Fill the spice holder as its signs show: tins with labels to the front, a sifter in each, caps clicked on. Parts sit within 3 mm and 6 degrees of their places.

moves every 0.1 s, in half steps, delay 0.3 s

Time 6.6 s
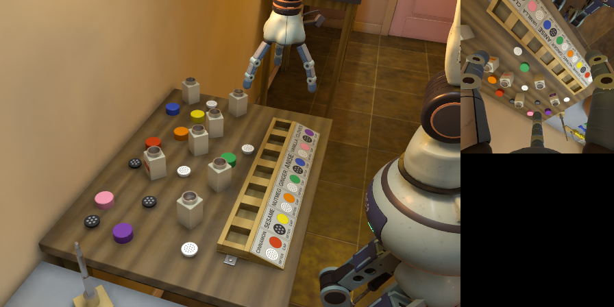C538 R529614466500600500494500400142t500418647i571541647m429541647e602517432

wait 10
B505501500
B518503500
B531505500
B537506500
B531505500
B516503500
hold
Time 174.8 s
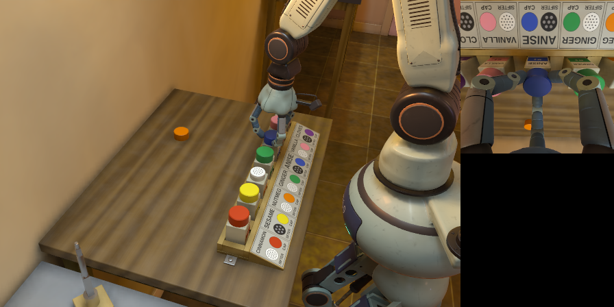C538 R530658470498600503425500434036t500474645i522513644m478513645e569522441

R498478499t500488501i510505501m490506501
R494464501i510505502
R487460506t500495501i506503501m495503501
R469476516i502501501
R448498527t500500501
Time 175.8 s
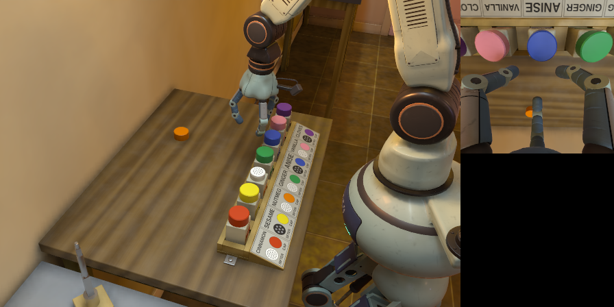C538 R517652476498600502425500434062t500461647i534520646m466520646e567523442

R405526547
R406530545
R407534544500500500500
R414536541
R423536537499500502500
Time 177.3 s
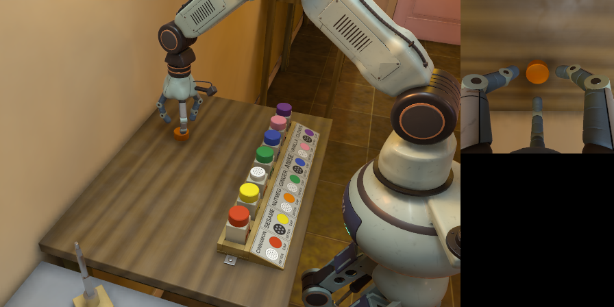C538 R470669498499600500425499434060t500462647i533519647m467519646e531555462

R500522500t500505500i496498500m504498500
R500514500t500505500i496498500m504498500
R502508501t500505500i496498500m504498500
Rt500505500i496498500m504498500
Rt500505500i496498500m504498500
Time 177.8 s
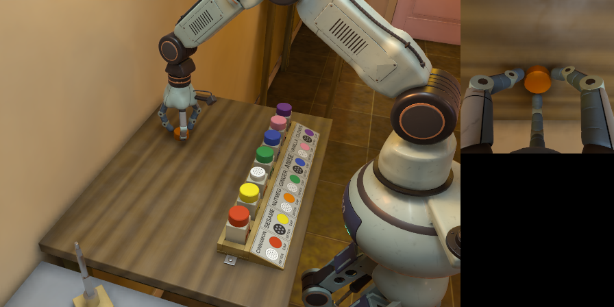C538 R470675499499600500425499434046t500470647i527516646m473516646e529558464

Rt500503499i496497499m504498499
Rt500509496i488492495m512493495
Rt500515493i480488490m520488490
Rt500517492i478487488m521487489
Rm520488490
R501498498t500519492i476486487m523487488
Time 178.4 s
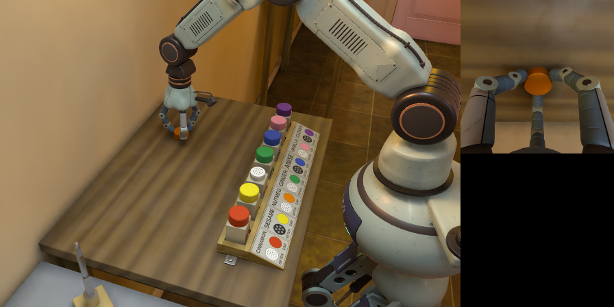C538 R470676499499600500425499434038t500475647i524514647m476514646e529558464

R505492491t500521490i473484485m526485485
R513482482i473483484m527485484
R529474461
R544468440m527485485
R557468427
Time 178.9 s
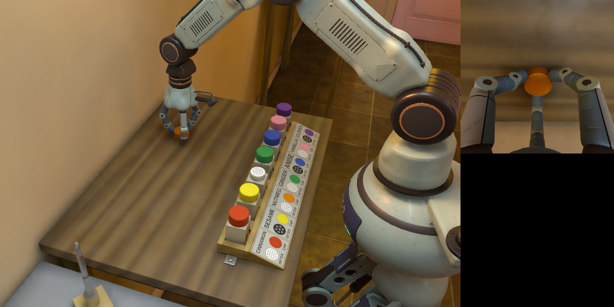C538 R471675497499600500425499434035t500476646i523514646m477513646e530556462

R561468420t500522489
R563468417
R563468417
R562466419
R562466419i472484483
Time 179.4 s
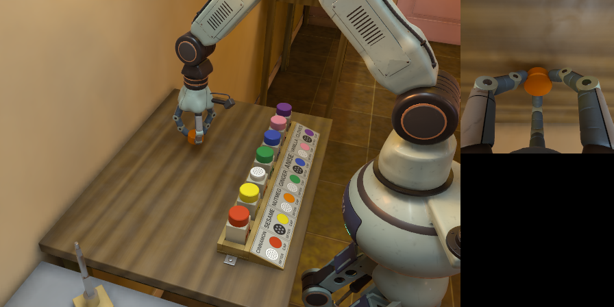C538 R483667482499600501425499434035t500476646i523513646m477513645e538543453

R562466419
R559464419i472483483
R559462419m528485484
R561462420
R559466424
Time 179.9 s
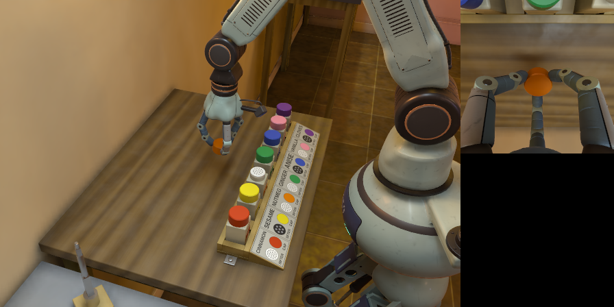C538 R501657457498600501425499434035t500476646i523514646m477513645e557526438

R551472433
R535482451
R522492469
R509498485
hold
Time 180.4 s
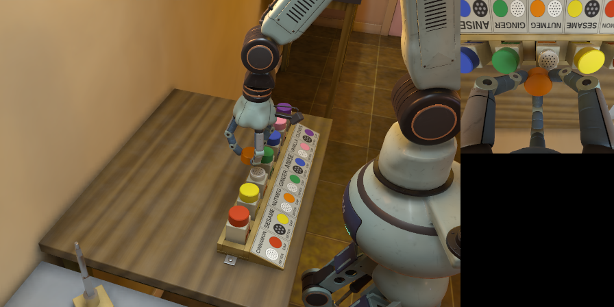C538 R516649439498600501425499434035t500476646i523514646m478513645e572520431

R500500500499500497500
hold
hold
R498512499497500498500
R499526497495500497500
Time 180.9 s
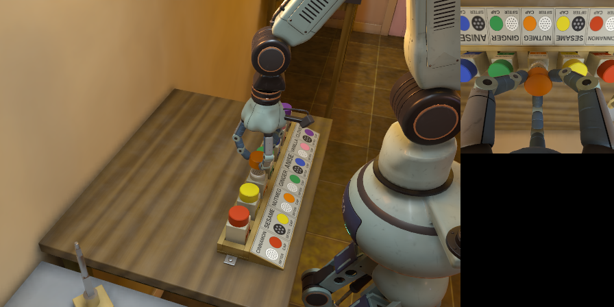C538 R519648435500600500425500434035t500476646i523514646m478513645e575519430

R500532500
R500530500
R502528501
R500526500500500500500
R500526500
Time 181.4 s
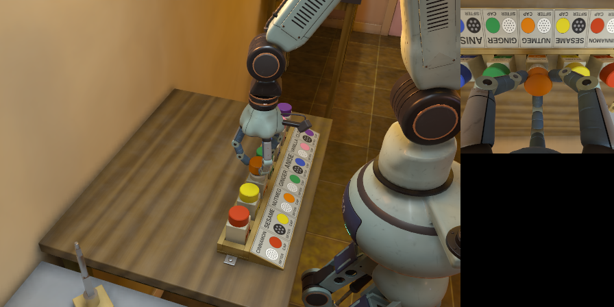C538 R519653434502600498425500434035t500476646i523514646m478513645e569521431

R500526500
R500526500t500523489i471483483m528483484
R500528500t500524488i470482482m529483483
R500528500i469482482m529483483
hold
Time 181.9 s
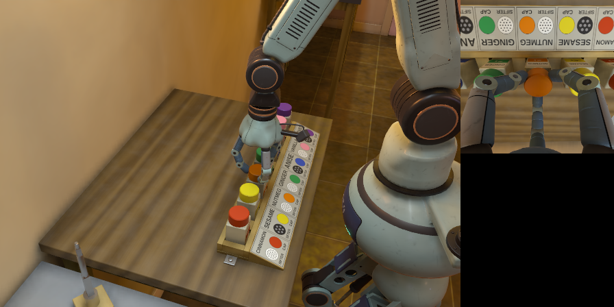C538 R519658435501600498425500434035t500476645i523513645m478513645e564522431

Rt500524488
hold
R501524498t500519492i476486488m522487489
R501514498t500506498i491495497m508495497
R500506500t500499500i501500500m500500501
R500504500t500497500i502501500m498501500
R500502500t500495500i504502500m497502500
R500492500t500484501i513507501m487508501
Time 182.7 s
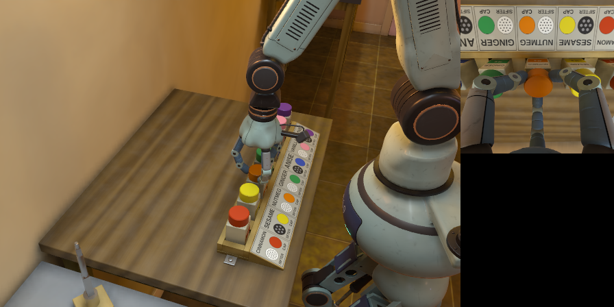C538 R519658435501600498425500434036t500476645i523514645m477514644e565522431

R500476500t500484501i514508501m484509501
R503448499t500489501i508505501m489506501
R507426497m496502501
R516420493502500501500
R524428491503500502500
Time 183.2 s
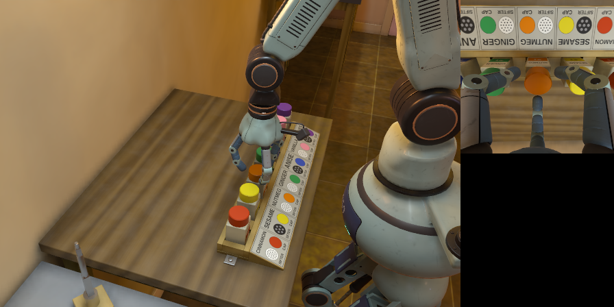C538 R519656435502600498425500434063t500461646i535520646m466520646e567522431

R526454492m501499500
R520480494502500501500
R511496497
hold
R500502500
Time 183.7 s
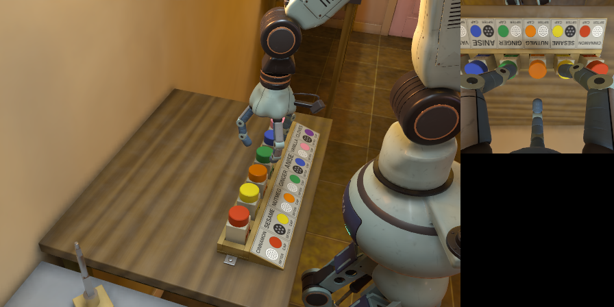C538 R523638433500600500425500434070t500457646i537522646m462522646e587517429

hold
hold
hold
hold
hold
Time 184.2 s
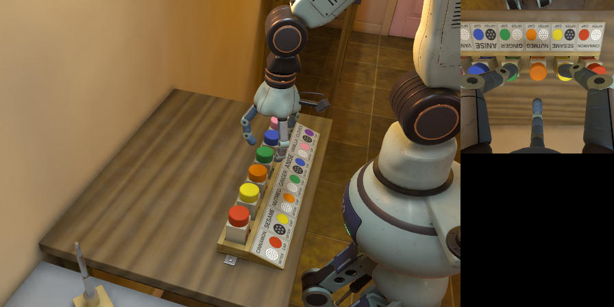C538 R525637433500600500425500434070t500457646i537522646m463522646e589516429

hold
hold
hold
hold
hold
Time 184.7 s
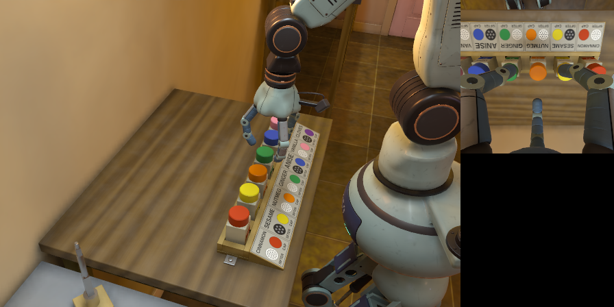C538 R525637433500600500425500434070t500457646i537522646m463522646e589516429

hold
hold
hold
hold
hold
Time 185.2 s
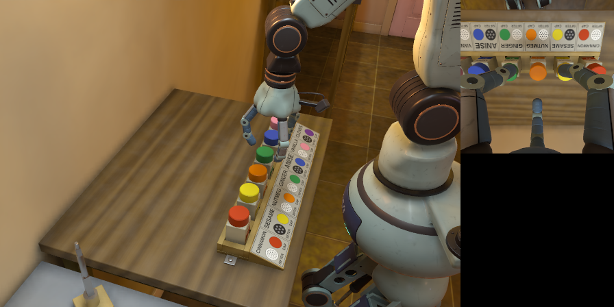C538 R525637433500600500425500434070t500457646i537522646m463522646e589516429

done
